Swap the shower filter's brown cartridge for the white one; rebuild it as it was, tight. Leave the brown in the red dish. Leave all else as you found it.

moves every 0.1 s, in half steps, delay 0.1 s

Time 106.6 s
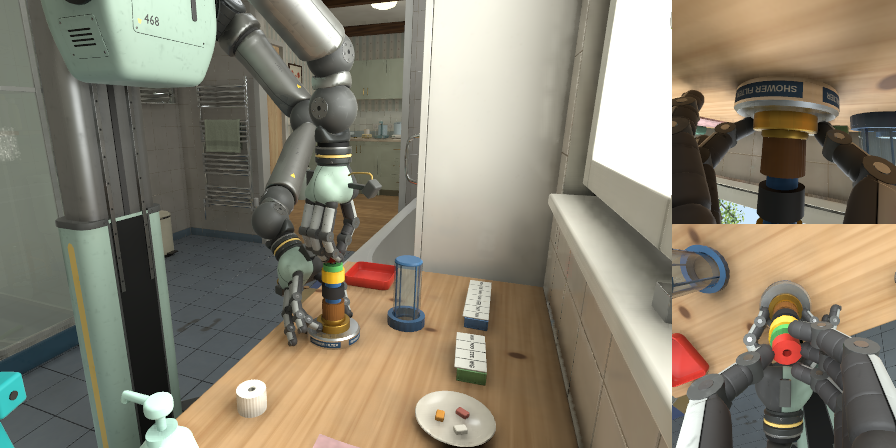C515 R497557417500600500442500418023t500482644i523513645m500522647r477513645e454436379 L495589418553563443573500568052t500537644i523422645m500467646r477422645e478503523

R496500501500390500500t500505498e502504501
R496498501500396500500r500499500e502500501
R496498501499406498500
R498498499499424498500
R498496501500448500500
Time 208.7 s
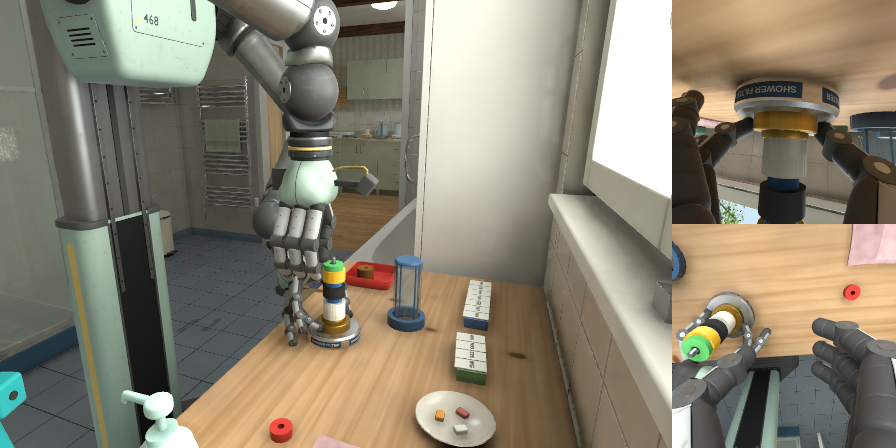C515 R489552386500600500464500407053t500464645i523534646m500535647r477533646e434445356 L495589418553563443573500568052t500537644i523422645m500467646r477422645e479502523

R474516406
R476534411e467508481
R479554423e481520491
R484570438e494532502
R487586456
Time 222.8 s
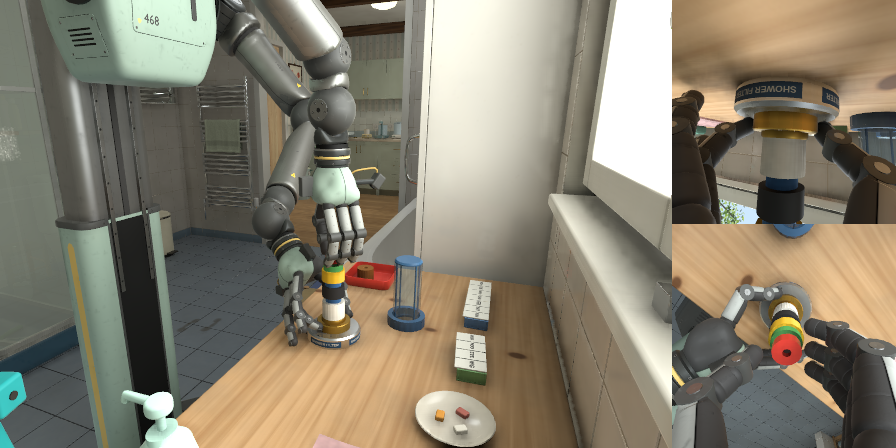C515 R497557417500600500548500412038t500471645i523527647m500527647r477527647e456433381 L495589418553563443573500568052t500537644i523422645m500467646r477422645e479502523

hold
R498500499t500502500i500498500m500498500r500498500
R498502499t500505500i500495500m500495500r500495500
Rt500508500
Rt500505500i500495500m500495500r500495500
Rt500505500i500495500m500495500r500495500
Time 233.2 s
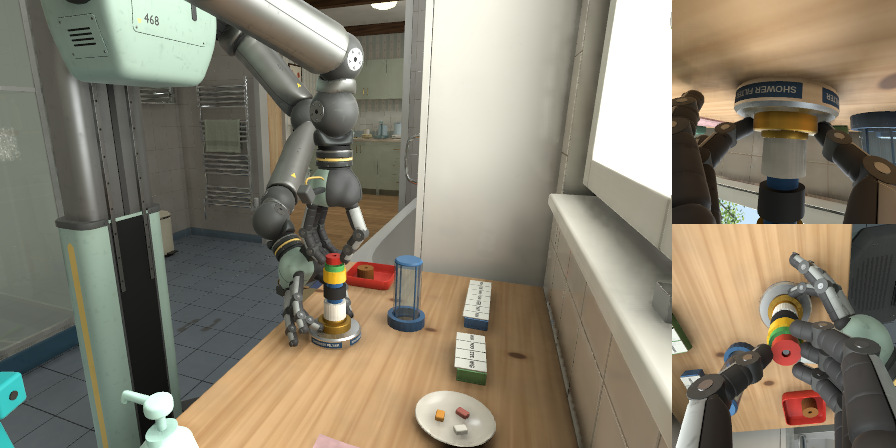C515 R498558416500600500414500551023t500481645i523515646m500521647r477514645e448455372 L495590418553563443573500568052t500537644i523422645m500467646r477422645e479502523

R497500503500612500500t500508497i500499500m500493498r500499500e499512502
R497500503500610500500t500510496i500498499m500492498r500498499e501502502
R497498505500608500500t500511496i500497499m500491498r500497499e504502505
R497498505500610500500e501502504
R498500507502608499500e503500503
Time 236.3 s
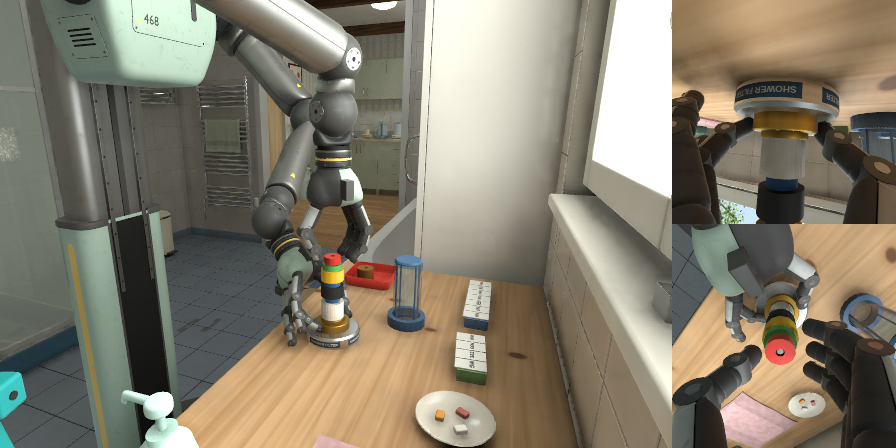C515 R497558417500600500584500554041t500470645i523526646m500528647r477525646e449454373 L494590418553563443573500568052t500537644i523422645m500467646r477422645e479502523

R498498501500390500500t500502500i500501500
R498498501500390500500r500501500e514470512
R498498501499388498500
R498498501499390498500
R498498501498390501500
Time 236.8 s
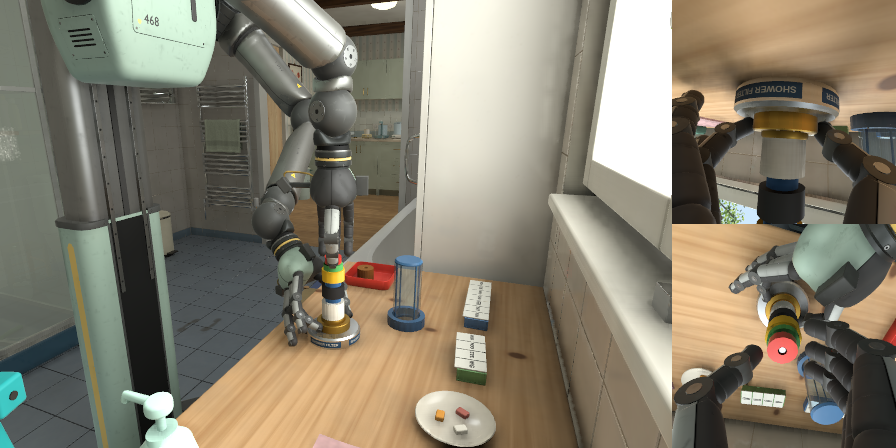C515 R497558417500600500495500600039t500471645i523527646m500527647r477527647e452445375 L495590418553563443573500568052t500537644i523422645m500467646r477422645e479503523

R498498501498390501500e515466523
R498500501500392500500
R498498501500392500500e507486510
R498498501500390500500
R498500501500392500500e504500505
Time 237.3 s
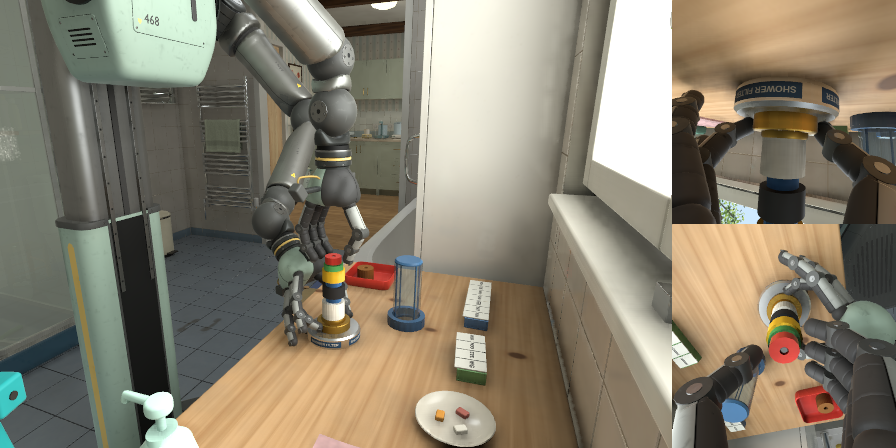C515 R497558417500600500417500556039t500471645i523527646m500527647r477527647e454438379 L495589418553563443573500568052t500537644i523422645m500467646r477422645e479502523

R498500501500390500500e500508500
R498498501500390500500e502504499
R500496500500390500500e503500503
R499498502500390500500e502506501
R497500503499390498500e502502501
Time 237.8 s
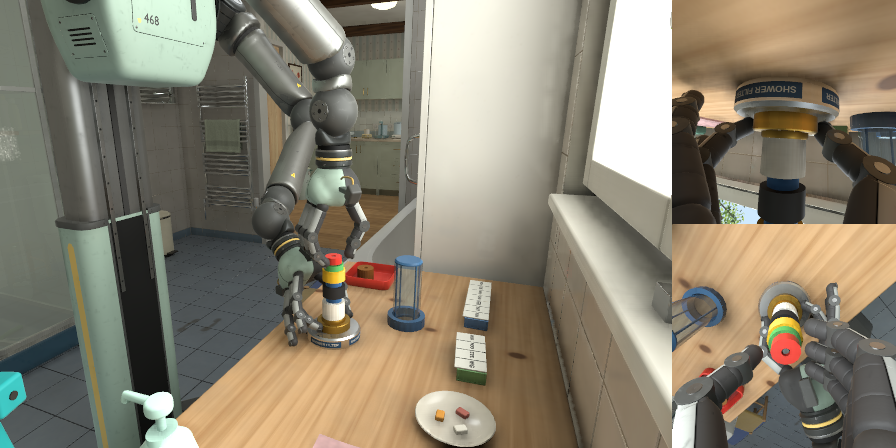C515 R497558417500600500414500448039t500471645i523527646m500527647r477527647e455437379 L495589418553563443573500568052t500537644i523422645m500467646r477422645e479502523

R496500501499390498500e502500501
R498498501500390500500e500506500
R498500501500394500500e502504501
R498498501500396500500e502502501
R498496501500404500500
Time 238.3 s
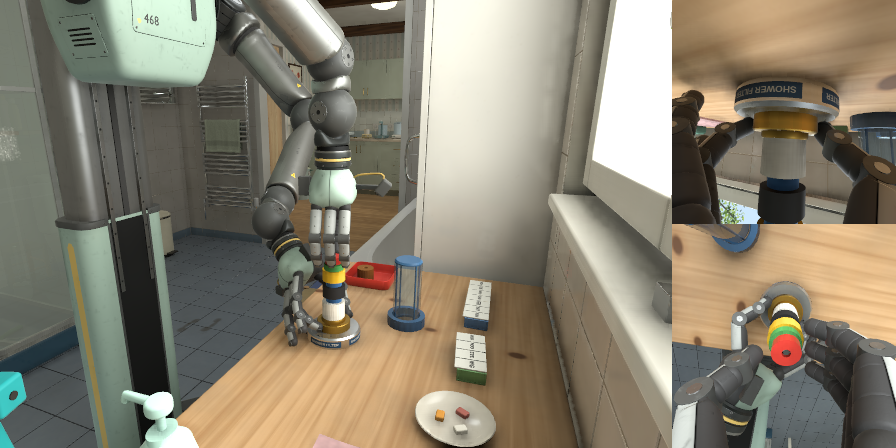C515 R497558417500600500499500400039t500471645i523527646m500527647r477527647e454438379 L495590418553563443573500568052t500537644i523422645m500467646r477422645e479502523

R496498501500424500500
R498498501500448500500
R498500501500472500500
hold
hold
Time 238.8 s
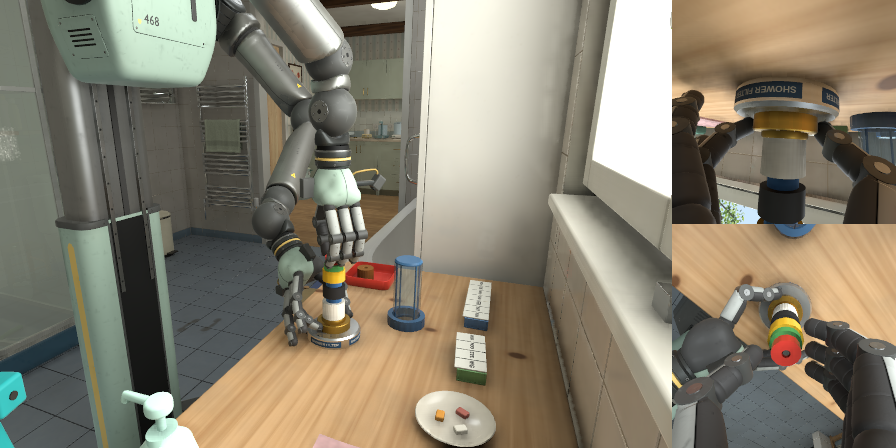C515 R497558417500600500548500412039t500471645i523527646m500527647r477527647e456435381 L495590418553563443573500568052t500537644i523422645m500467646r477422645e479502523

Rt500502500i500499500m500498500r500498500
R498500501t500505500i500495500m500495500r500495500
Rt500508500i500492500m500495500
Rt500505500i500495500m500495500r500495500
Rt500505500i500495500m500495500r500495500
R498500501500504500500t500505500i500496500m500495500r500495500
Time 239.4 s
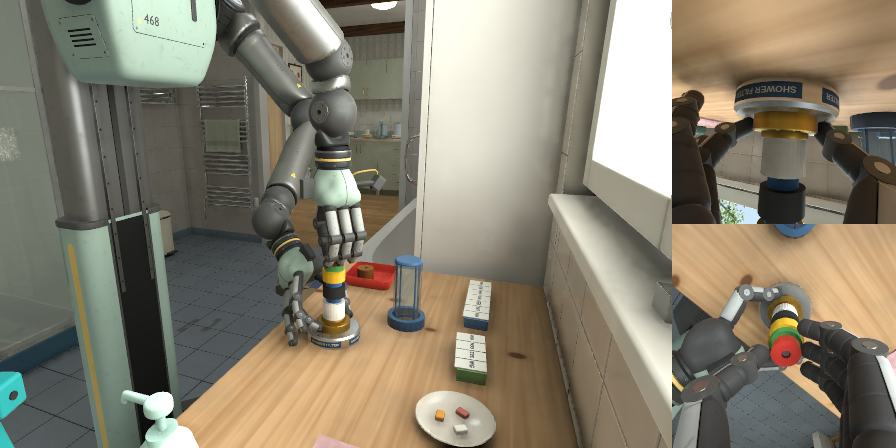C515 R497558417500600500548500412028t500477645i523521646m500523647r477522647e456435381 L495590418553563443573500568052t500537644i523422645m500467646r477422645e479502523

R498500501500518500500t500502500i500499500m500498500r500499500
R496498501500538500500t500509497i500496499m500495498r500497499
R496498501500564500500t500518492i500492497m500489496r500492497
R499498502500586500500t500521490i500490496m500487495r500490496
R500498500500600500500t500518492m500486495
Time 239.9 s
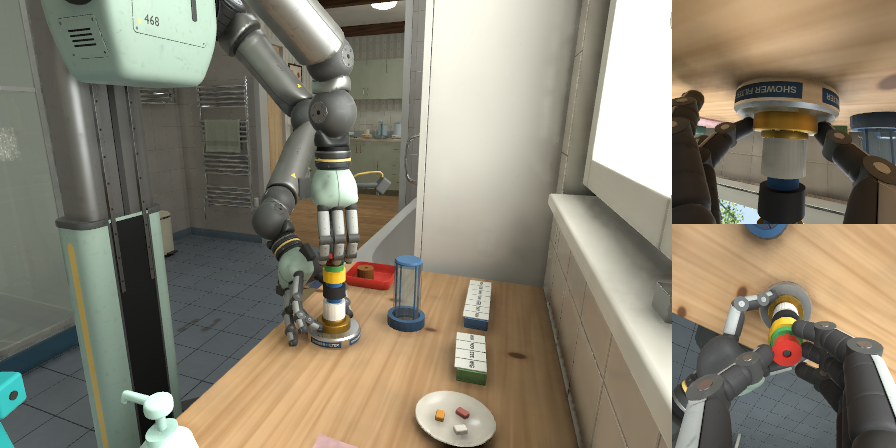C515 R497558417500600500514500401022t500483644i523514645m500522647r477515645e455437379 L495590418553563443573500568052t500537644i523422645m500467646r477422645e479502523

R499498498500608500500t500517493i500494499m500483495r500494499
R499498496500610500500t500515494i500497500r500498500
R499498496500612500500t500513495i500499501
R497498497500610500500t500511496i500501501m500486497r500502501
R497498497500610500500t500509497i500503501m500488497r500503501
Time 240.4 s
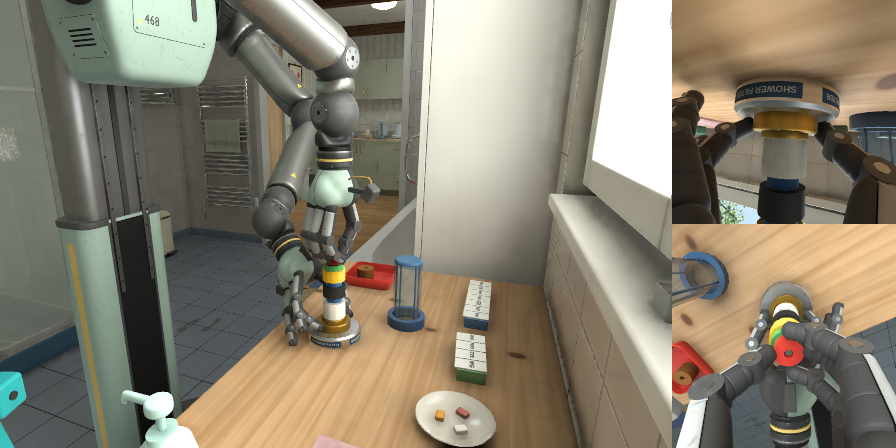C515 R498558417500600500423500436021t500484644i523508643m500523647r477508643e452446375 L495589418553563443573500568052t500537644i523422645m500467646r477422645e479502523

R495498497500610500500t500507497i500504501m500490497r500504501
R496498499500610500500t500505498i500505501m500491497r500505501
R496500501500610500500t500503499m500492498r500504502e491524497
R496500501500610500500i500503501m500491498
R494498502500610500500t500508497i500500501m500490497r500500501
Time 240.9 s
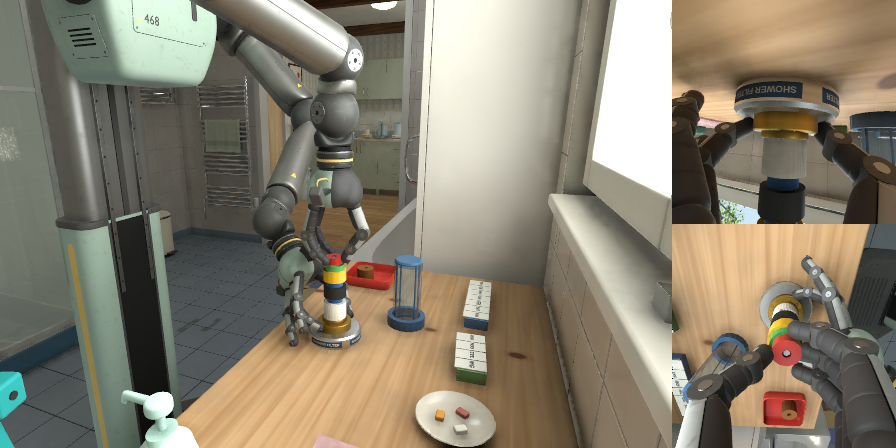C515 R498558416500600500406500533023t500482644i523513645m500522647r477514645e449454373 L495590418553563443573500568052t500537644i523422645m500467646r477422645e479502523

R495498504502610499500t500509497i500499500r500498499
R497500503502608499500e498510501
R497498503500610500500t500509497r500499500
R497498505500608500500t500508497i500501500m500492498r500501500e506496505
R497498505500610500500
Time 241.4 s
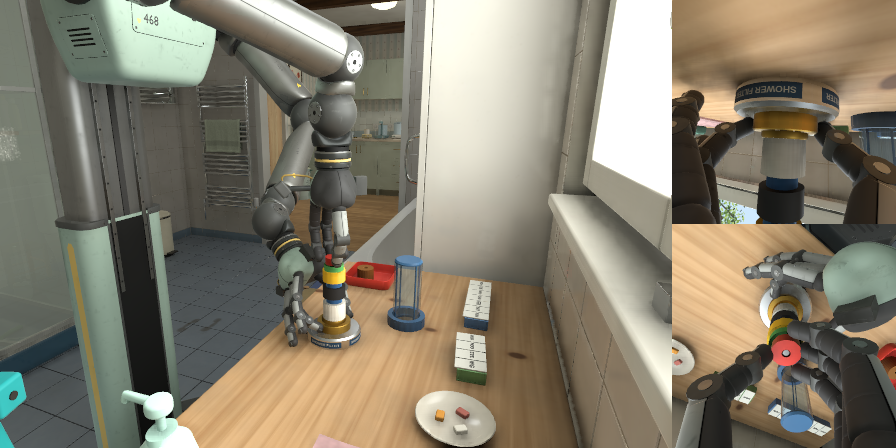C515 R497559416500600500480500598022t500481644i523512645m500521647r477513645e446459372 L495590418553563443573500568052t500537644i523422645m500467646r477422645e479502523

R500498506500610500500t500507498e504498505
R500498506502610499500e503498503
R500498506501608498500t500508497i500499500e502496501
R502500506499610498500t500509497r500499500e501504504
R504498505500608500500e504498505
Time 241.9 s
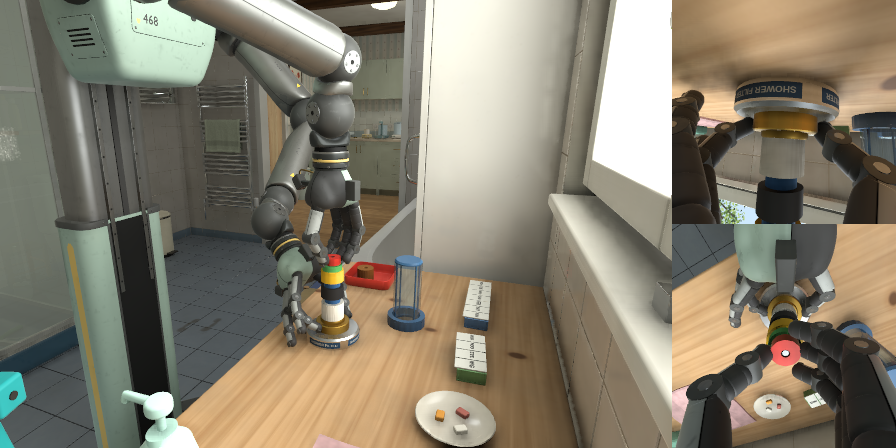C515 R496559416500600500574500567022t500481645i523513645m500521647r477514645e446458371 L494589418553563443573500568052t500537644i523422645m500467646r477422645e479502523

R504498505502608499500e501502502
R504500505501604498500e502496501
R504500505499594498500t500508497i500501500r500501500
R505498503500574500500
R505498503500554500500m500493498e499508502
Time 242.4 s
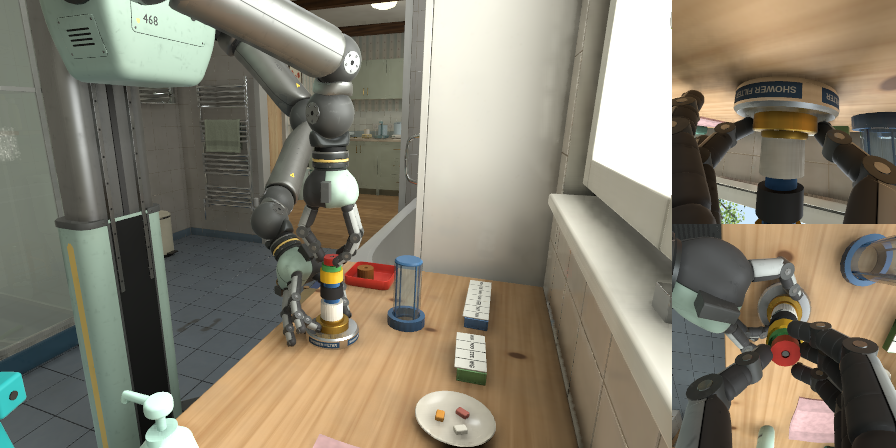C515 R496559417500600500599500487022t500481645i523512645m500521647r477513645e446459372 L494589418553563443573500568052t500537644i523422645m500467646r477422645e479502523

R505498503499528498500
Rt500510497i500499500m500492498
Rr500499500
Rt500511496m500491497
Rt500508497m500493498
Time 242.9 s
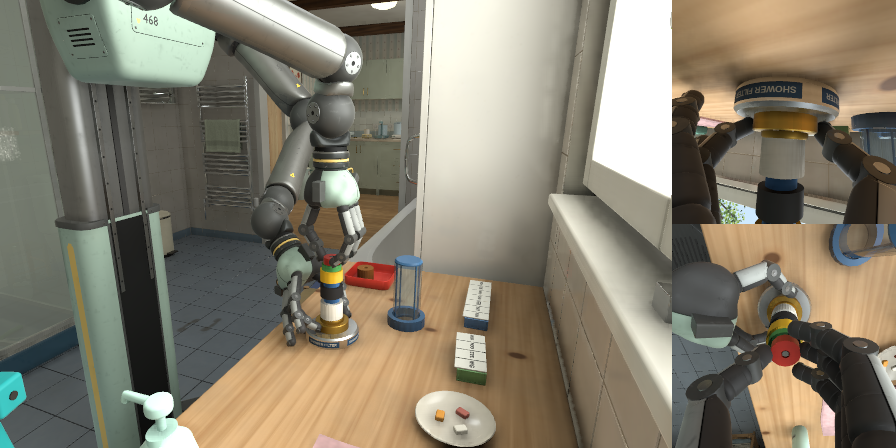C515 R496559417499600500593500462022t500481645i523512645m500521647r477514645e446460372 L494589418553563443573500568052t500537644i523422645m500467646r477422645e479502523

Rt500503499m500498499
R504496501t500499500i500501500m500501500r500501500
Ri500502500r500502500
R504496501501496498500t500499500m500501500
R504498501500480500500i500502500m500502500r500503500
R505498503500460500500t500498499i500504500m500504500r500504500
R504498501499436498500t500495500i500510501m500507500r500509501
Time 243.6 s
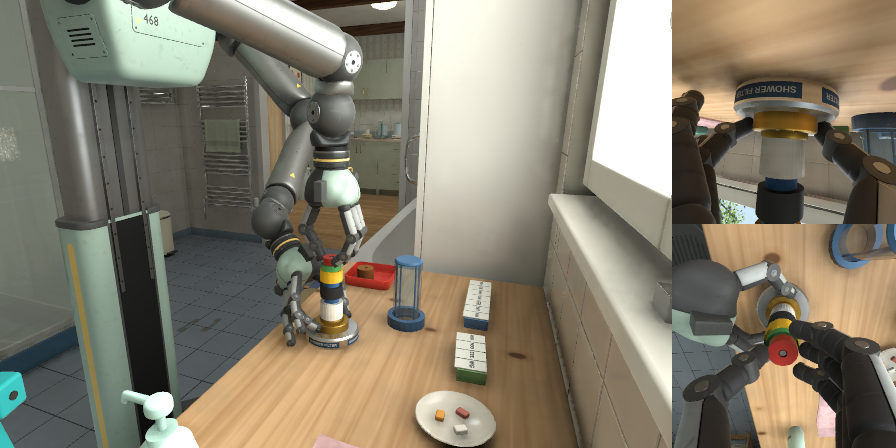C515 R497558417500600500595500468027t500477645i523514645m500522647r477515645e446460372 L494590418553563443573500568052t500537644i523422645m500467646r477422645e479502523

R502498499499414498500t500493499i500511501m500505500r500509501e509476503
R498498501500400500500t500494499i500509501r500508501
R499498502500394500500i500506501r500505501
R496500501500390500500t500499500e512470507
R496498501500388500500t500501500m500499499
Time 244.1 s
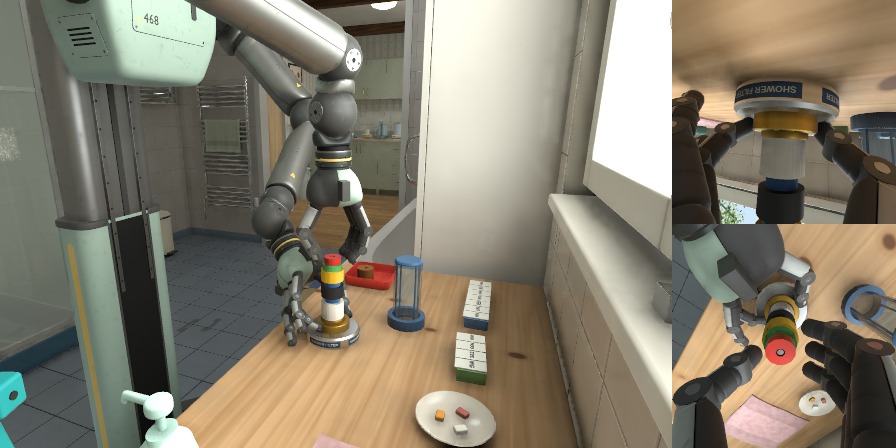C515 R497558417500600500589500545040t500470644i523525646m500528647r477525646e448454373 L494590418553563443573500568052t500537644i523422645m500467646r477422645e479502523

R498498501498390501500r500501500
R498498501498392501500
R498498501500390500500e515470514
R498498501500390500500
R498498501500390500500
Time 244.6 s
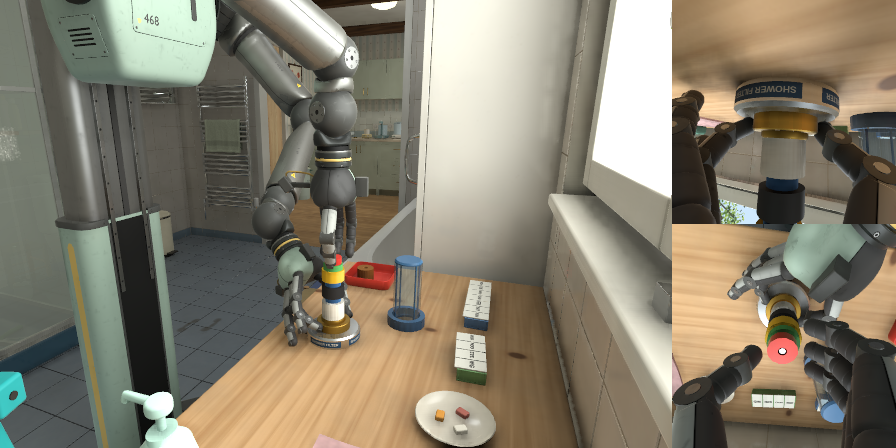C515 R497558417500600500506500600038t500470644i523527647m500527646r477527646e452446375 L495590418553563443573500568052t500537644i523422645m500467646r477422645e479502523

R498498501500392500500e513472517
R498498501500388500500
R500498500500388500500e508482512 Le498502501
R498500501500392500500e507494508
R498500501500392500500e503498503 Le499500496
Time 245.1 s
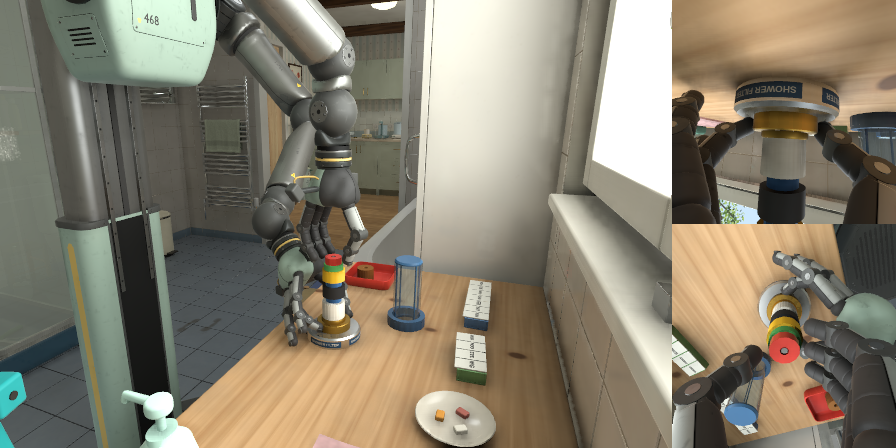C515 R497558417500600500417500556038t500470644i523527647m500527646r477527646e454438378 L495590418553563443573500568052t500537644i523422645m500467646r477422645e479502523

R498498501500390500500e501500502 Le501500496
R498498501500390500500e501502504
R498498501499390498500e500502500
R498498501499390498500e501500502
R498498501500390500500e503500503
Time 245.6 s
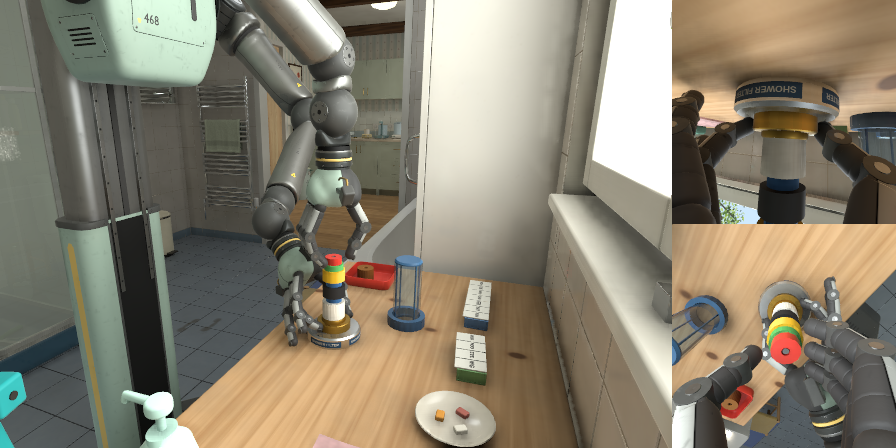C515 R497558417500600500409500458038t500470644i523527647m500527646r477527646e454438379 L495590418553563443573500568052t500537644i523422645m500467646r477422645e479502523

R499498502500390500500e503502503
R497500503500390500500e502506501
R496498501500392500500e502502501
R498498501500396500500e500504500 Le499500496
R498498501499404498500
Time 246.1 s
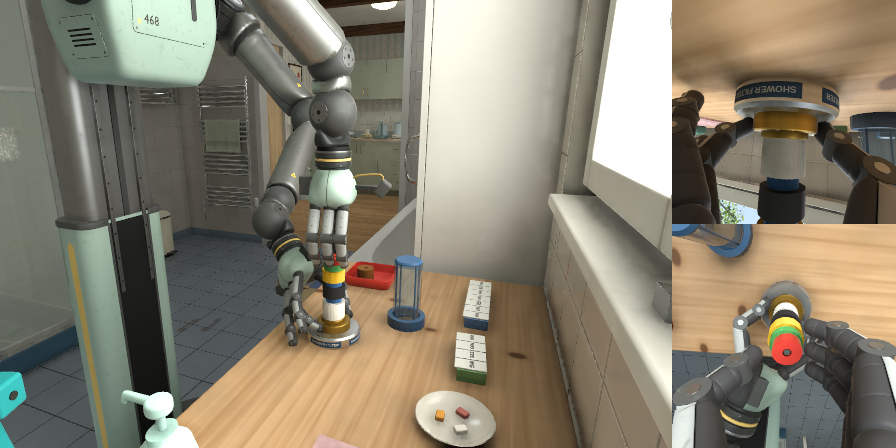C515 R497558417500600500489500401038t500470644i523527647m500527646r477527646e455438379 L495590418553563443573500568052t500537644i523422645m500467646r477422645e479502523

R496500501500424500500
R498498501500448500500
R498500501500472500500
R498498501
hold
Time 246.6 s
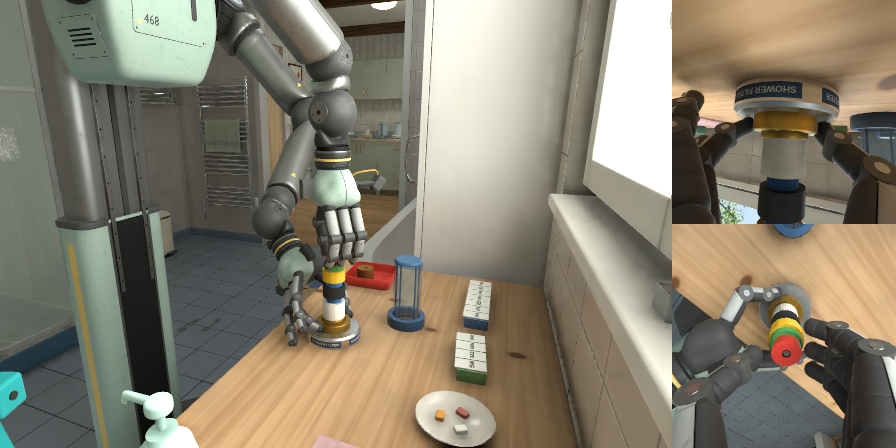C515 R497558417500600500548500412038t500470644i523527647m500527646r477527646e455435381 L495590418553563443573500568052t500537644i523422645m500467646r477422645e479502523

hold
R498500499i500498500m500499500r500499500
Rt500504500i500495500m500496500r500495500
Rt500508500i500491500m500492500r500492500
Rt500511500i500495500m500490500r500490500
Ri500495500m500496500r500495500
